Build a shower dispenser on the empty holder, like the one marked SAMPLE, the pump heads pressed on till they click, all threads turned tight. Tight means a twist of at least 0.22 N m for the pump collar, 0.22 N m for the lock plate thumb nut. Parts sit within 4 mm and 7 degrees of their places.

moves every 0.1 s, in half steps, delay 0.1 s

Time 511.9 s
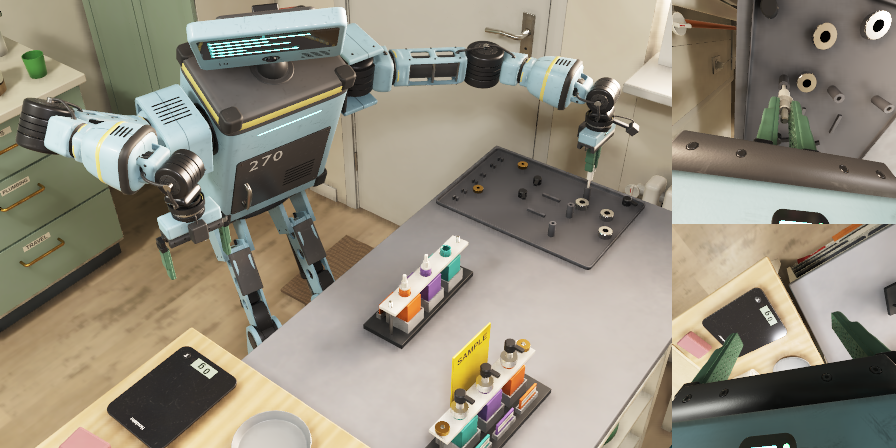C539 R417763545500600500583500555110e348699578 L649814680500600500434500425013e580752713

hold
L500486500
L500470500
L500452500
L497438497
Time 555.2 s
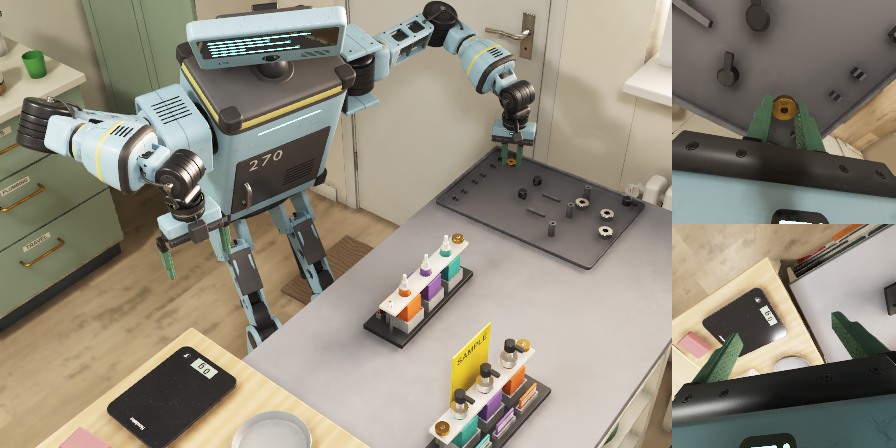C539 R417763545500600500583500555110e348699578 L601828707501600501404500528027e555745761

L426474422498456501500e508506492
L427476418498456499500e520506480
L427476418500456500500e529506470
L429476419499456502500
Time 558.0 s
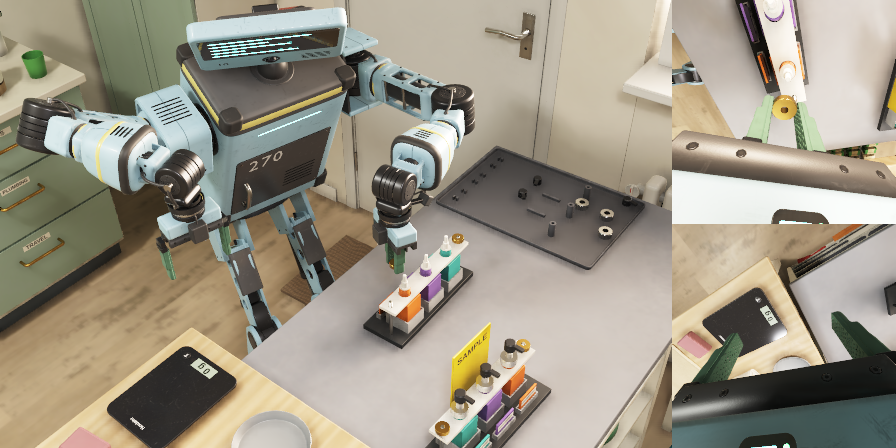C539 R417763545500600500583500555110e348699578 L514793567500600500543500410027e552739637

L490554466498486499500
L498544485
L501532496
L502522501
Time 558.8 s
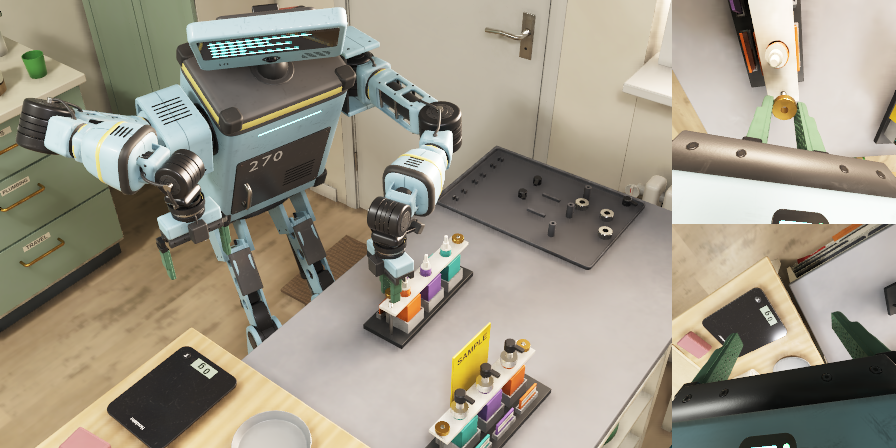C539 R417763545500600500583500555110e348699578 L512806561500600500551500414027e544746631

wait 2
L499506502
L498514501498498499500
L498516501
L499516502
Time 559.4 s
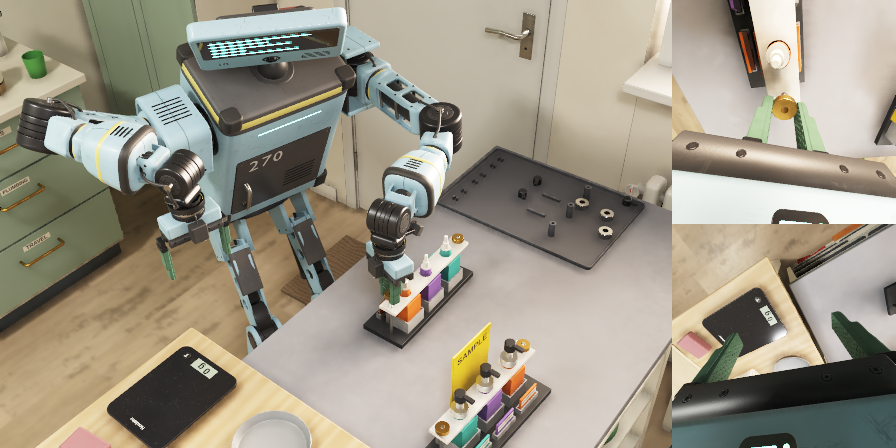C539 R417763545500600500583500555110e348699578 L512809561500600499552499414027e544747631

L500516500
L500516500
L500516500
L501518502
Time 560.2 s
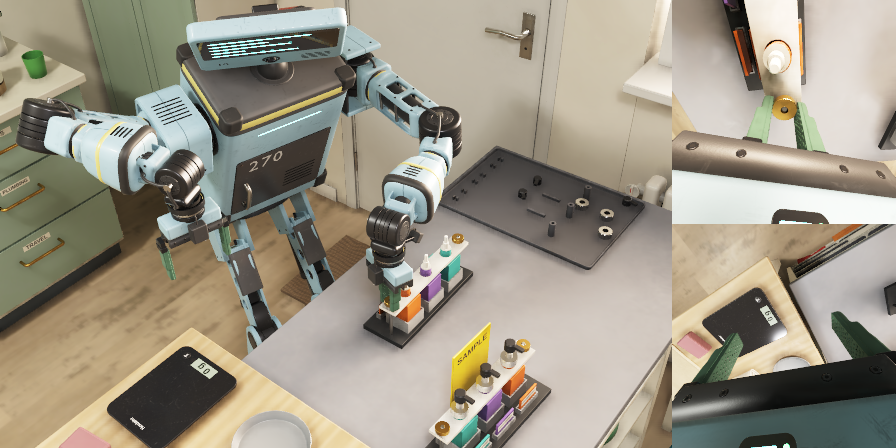C539 R417763545500600500583500555110e348699578 L512813561500600498551498414027e544749631

L501504502501556498500
L501502502501582498500
L503502505501602498500
L503502503501612498500
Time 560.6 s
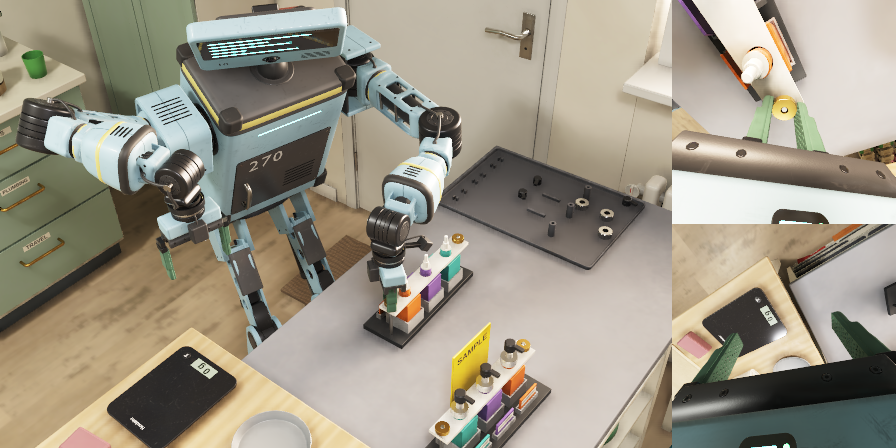C539 R417763545500600500583500555110e348699578 L511813561500600498497498400027e544750631

L503502503501612498500
L503502503499612498500
L503502503499612498500
L504502501501612498500
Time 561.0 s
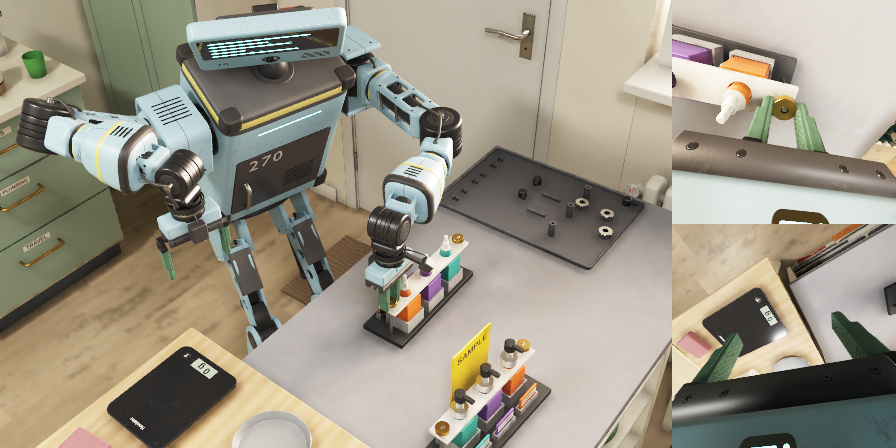C539 R417763545500600500583500555110e348699578 L512813562500600498423499436027e545750632

L502502501501612498500
L502502501499612498500
L502502501499612498500
L502502501499612498500
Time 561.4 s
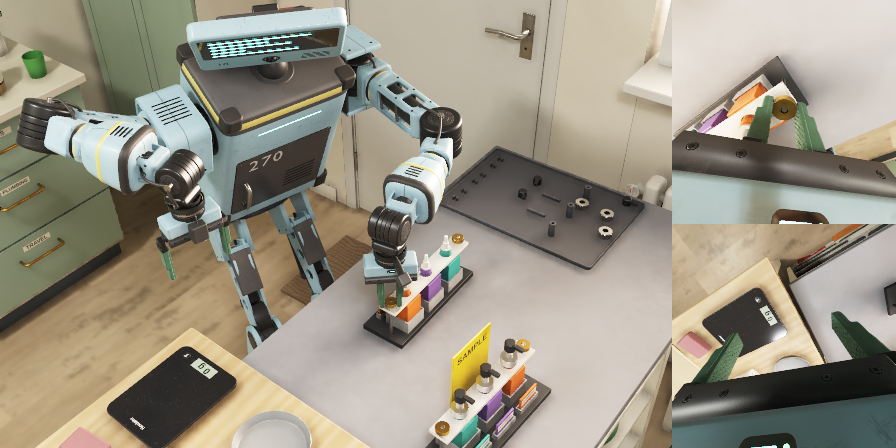C539 R417763545500600500583500555110e348699578 L512813562500600499401500515027e545750632

L502502501499612498500e500492500
L500502500501612498500
L500502500501612498500
L500502500499612498500
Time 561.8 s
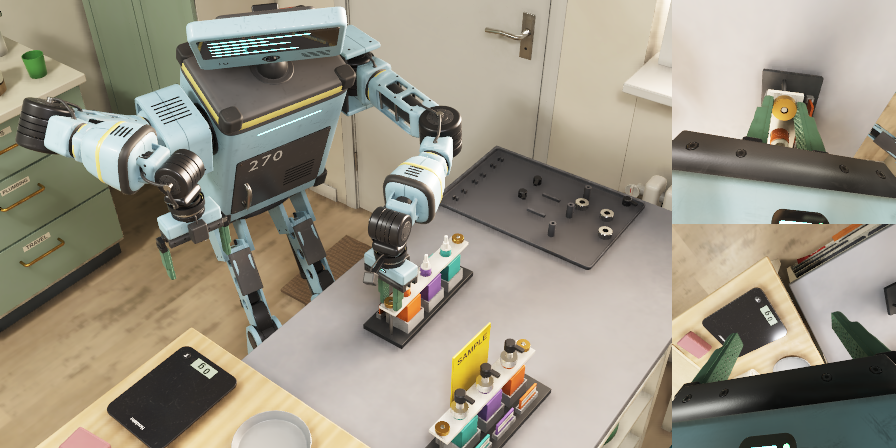C539 R417763545500600500583500555110e348699578 L512813561500600499446501584027e544749631

L500502500499612498500
L498502499501612498500
L498502499501614498500
L498500501500614500500
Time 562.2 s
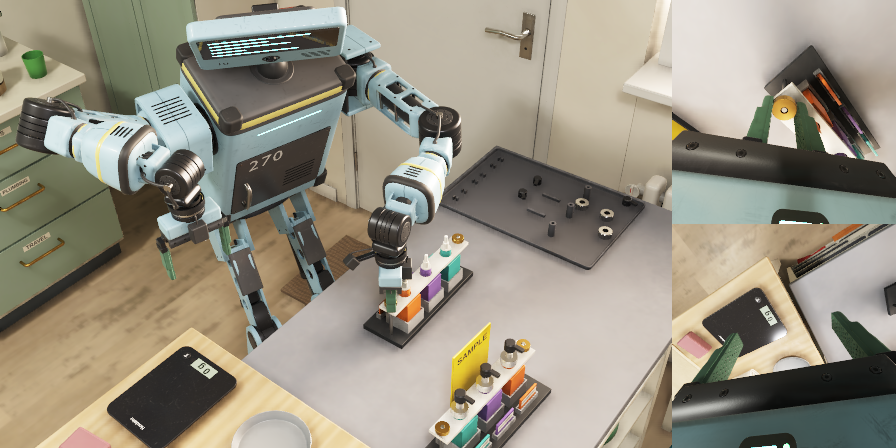C539 R417763545500600500583500555110e348699578 L512813561501600499527501596027e544750631

L498500501500612500500
L498500501501612498500
L498500501501612498500
L497502503501612498500
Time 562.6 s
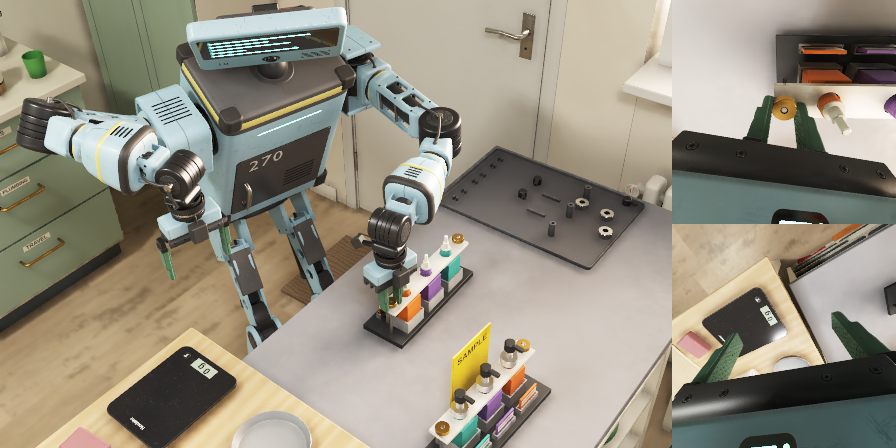C539 R417763545500600500583500555110e348699578 L512813561500600499590500544027e544750631

L499502504501608498500
L499502504501592498500
L499502504501568498500
L499502504501538498500
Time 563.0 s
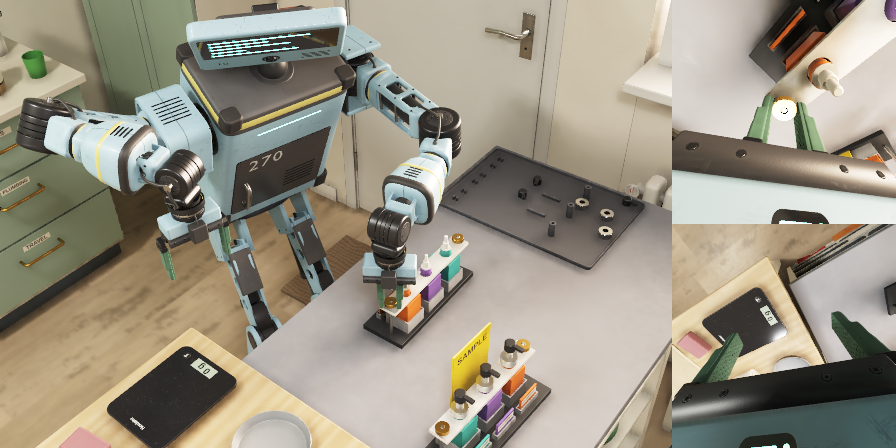C539 R417763545500600500583500555110e348699578 L512813561500600498597500478027e544750631

hold
hold
L501502504500474500510
L501502504502442501500
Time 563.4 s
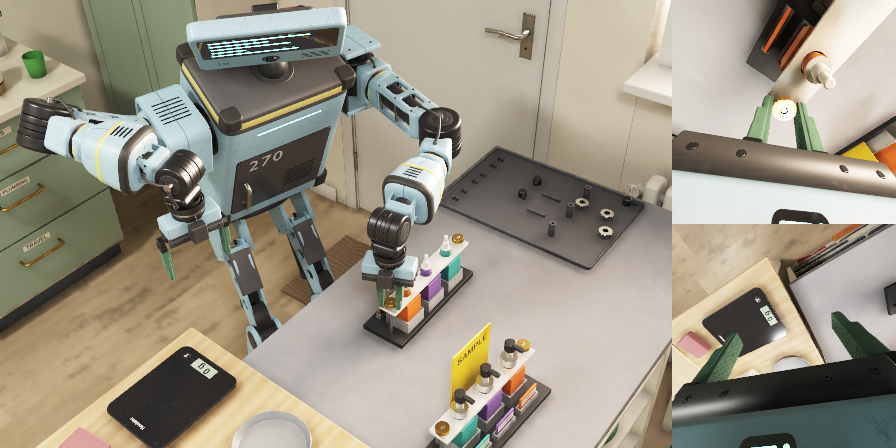C539 R417763545500600500583500555110e348699578 L512813561500600498598500479027e544750631

L501502504502412501500
L500498500500392500500
L499498498499384502500e499492498
L499500498499384502500
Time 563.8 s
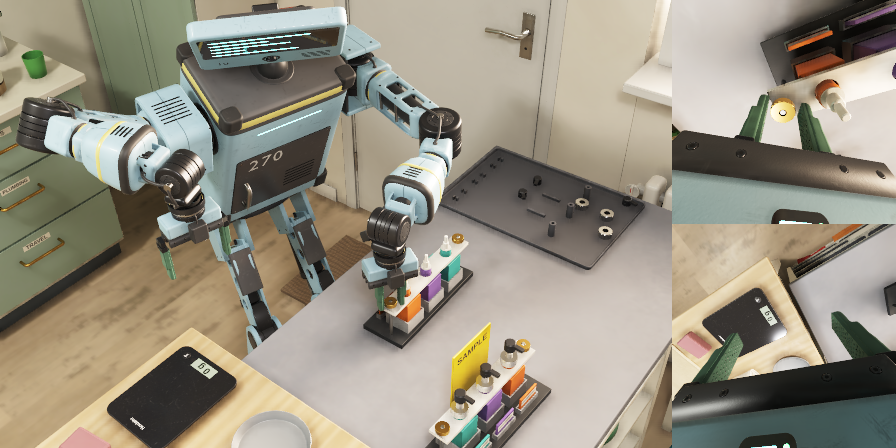C539 R417763545500600500583500555110e348699578 L512814561501600499591500542037e544750631

L500500500501384502500
L500500500501384502500
L500498500499384502500
L500500500499384502500
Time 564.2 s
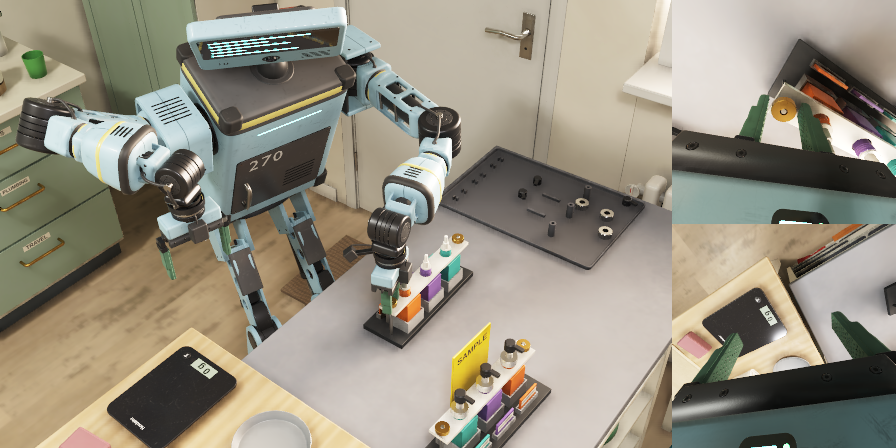C539 R417763545500600500583500555110e348699578 L512813561500600499526501597037e544750631

L500500500499384502500
L500500500501382502500
L500500500501382502500
L500500500500384500500
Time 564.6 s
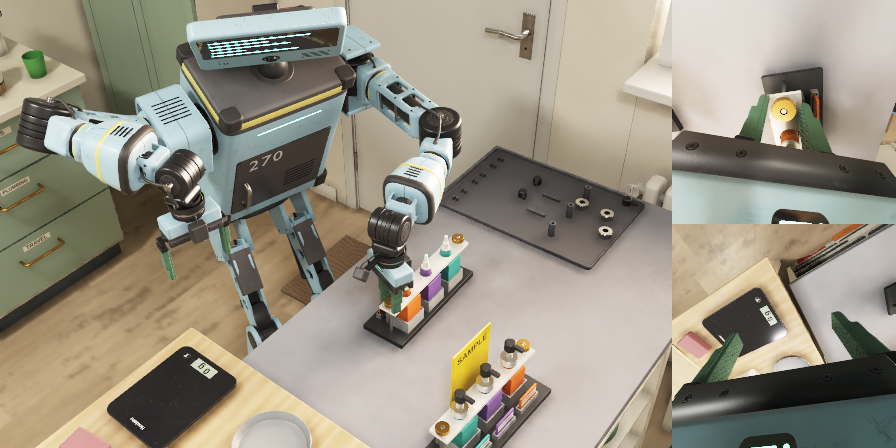C539 R417763545500600500583500555110e348699578 L512813561499600499433500575037e544750631

L500500500500384500500
L500500500501384502500e500494500
L500500500501384502500
L500500500500382500500
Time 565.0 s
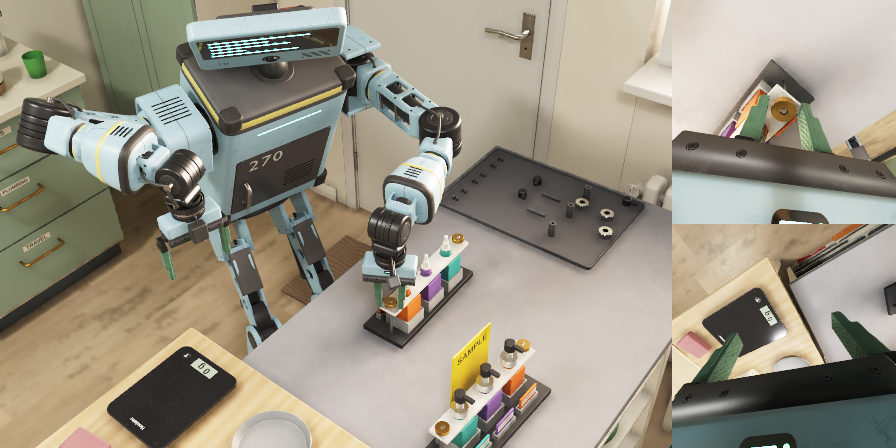C539 R417763545500600500583500555110e348699578 L512813561500600499400500508037e544750631

L500500500500382500500
L500500500499384502500
L500500500499384502500
L500500500501384502500
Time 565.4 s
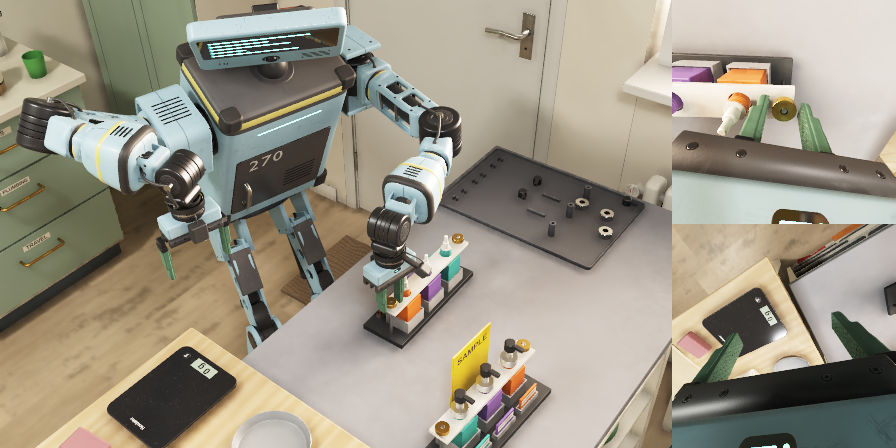C539 R417763545500600500583500555110e348699578 L512813561500600498431499428037e544750631

L500500500501384502500
L500500500499382502500
L500500500500382500500
L500500500502388501500
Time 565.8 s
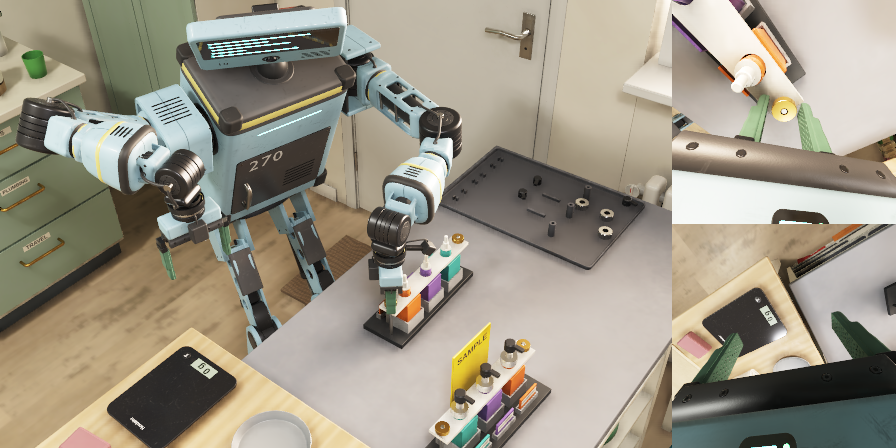C539 R417763545500600500583500555110e348699578 L512813561500600498512498401037e544750631

L500500500501406502500
L500500500499434502464
L500500500500488500500
L500500500500542500500e500492500
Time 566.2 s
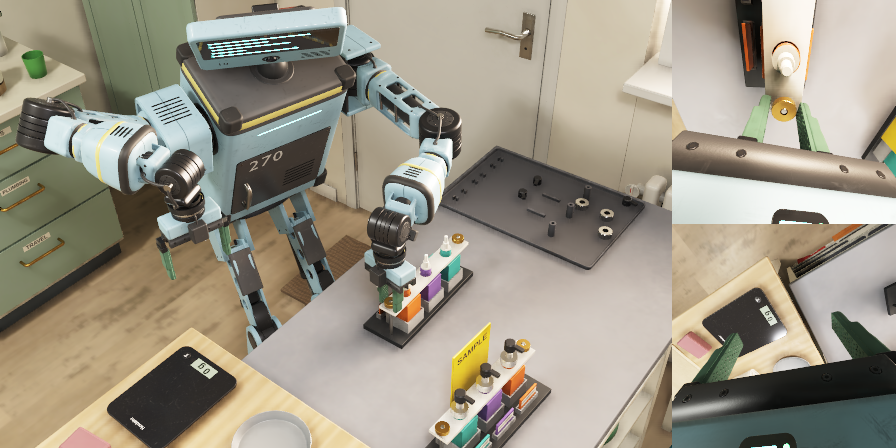C539 R417763545500600500583500555110e348699578 L512813561500600499563499422028e544750631

L500500500501582498500
L500500500501606498500
L500500500501614498500
L500500500498616499500
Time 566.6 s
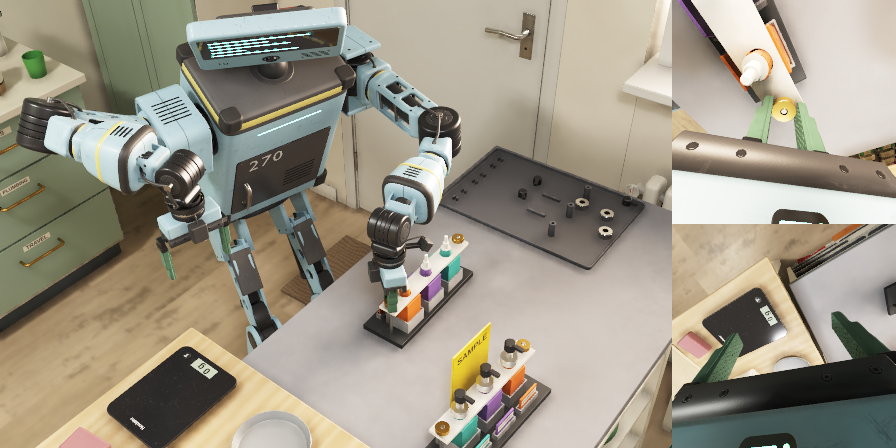C539 R417763545500600500583500555110e348699578 L512813561500600499496499400027e544750631

L500500500498618499500
L500500500499616498500
L500500500499616498500
L500500500499618498500
